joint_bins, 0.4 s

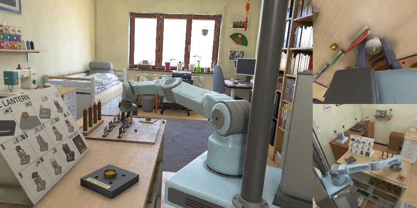R joints 36 83 62 34 -83 77 -26, 779 -277 29, 28 -1 -96, -3 -100 0, 35. Torso joints 564. Base. Camera -179 821 413, 54 -82 -19, -83 -56 4

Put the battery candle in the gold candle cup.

128 125 127 129 129 130 128 2 128 128 128 128
